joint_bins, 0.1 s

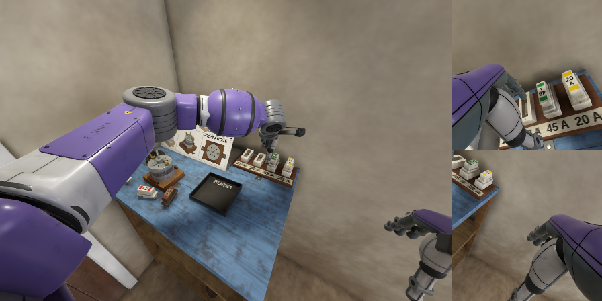R joints 90 55 -50 141 -126 102 -111, 434 -162 983, 0 0 -100, 100 0 0, 96, tips 15 -12 123, 21 106 124, 4 106 125, -13 107 122. L joints 125 32 -102 80 60 -66 73, 674 151 937, 1 -1 -100, -97 -25 -1, 45, tips 15 -6 124, 15 -88 126, 6 -44 74, -10 -40 66. Torso joints 389. Base. Head 31 35. Camera 175 46 1286, 70 43 -57, 52 -85 0

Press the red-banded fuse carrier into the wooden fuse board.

128 128 128 128 128 128 128 255 128 128 128 128 128 128 128 128 128 128 128 128 131 133 127 147 125 110 152 119 128 128 128 128 128 128 128 128 128 128 128 128 128 128 128 128 128 128
